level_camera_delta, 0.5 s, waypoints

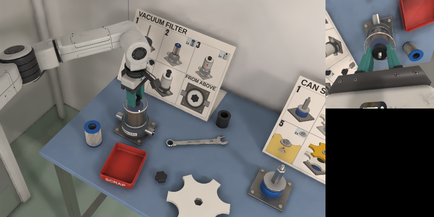R -41 904 863, 0 100 0, -52 0 -85, 35. Camera 1065, 4 74 67, 100 -6 0

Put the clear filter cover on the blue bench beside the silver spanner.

R500458500500500500490
